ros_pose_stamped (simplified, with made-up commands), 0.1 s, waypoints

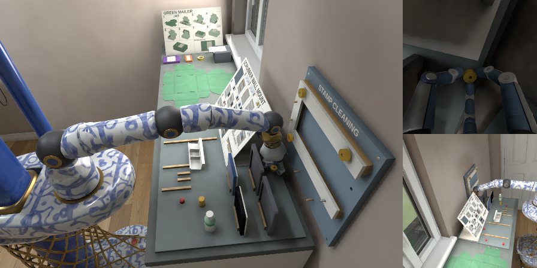R 762 66 31, 20 7 -98, 96 -22 18, 28, tips 0 -23 146, 19 11 146, -18 11 146. Base. Camera 460 -555 801, 3 74 -67, 100 -8 -4
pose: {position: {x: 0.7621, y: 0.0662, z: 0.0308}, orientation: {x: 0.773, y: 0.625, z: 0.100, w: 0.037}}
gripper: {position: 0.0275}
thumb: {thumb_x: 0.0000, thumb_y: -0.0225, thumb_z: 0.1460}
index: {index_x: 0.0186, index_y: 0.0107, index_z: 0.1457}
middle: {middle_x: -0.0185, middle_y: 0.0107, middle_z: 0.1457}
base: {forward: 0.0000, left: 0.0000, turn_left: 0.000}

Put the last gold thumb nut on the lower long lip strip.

pose: {position: {x: 0.7628, y: 0.0660, z: 0.0309}, orientation: {x: 0.773, y: 0.625, z: 0.101, w: 0.038}}
gripper: {position: 0.0070}
thumb: {thumb_x: 0.0000, thumb_y: -0.0172, thumb_z: 0.1442}
index: {index_x: 0.0121, index_y: 0.0067, index_z: 0.1435}
middle: {middle_x: -0.0122, middle_y: 0.0067, middle_z: 0.1435}
base: {forward: 0.0000, left: -0.0001, turn_left: -0.001}
